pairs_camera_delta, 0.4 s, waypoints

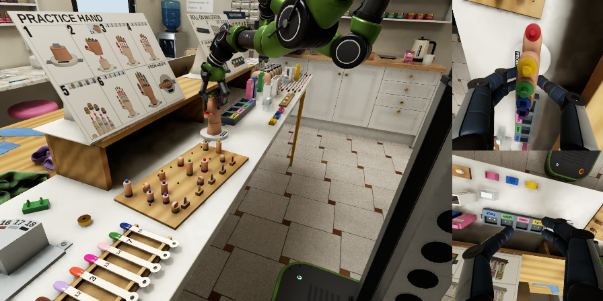R 151 -378 1081, -3 89 46, -10 46 -88, 45, tips 0 -31 146, 12 31 147, -12 31 147. L -41 -171 990, 4 91 42, -93 -12 36, 24, tips 0 21 145, 12 -21 145, -12 -19 145. Base. Camera 433, 4 -89 -46

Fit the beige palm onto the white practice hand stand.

R: position x=+0 y=+0 z=+0 rotation rx=+0.1 ry=+0.0 rz=+0.0 grip=-1 thumb thumb_x=+0 thumb_y=+0 thumb_z=+0 index index_x=+0 index_y=+0 index_z=+0 middle middle_x=+0 middle_y=+0 middle_z=+0 | L: position x=+0 y=+7 z=+3 rotation rx=+0.0 ry=+0.0 rz=+0.1 grip=-15 thumb thumb_x=+0 thumb_y=-28 thumb_z=-13 index index_x=+0 index_y=+23 index_z=-8 middle middle_x=+0 middle_y=+24 middle_z=-10
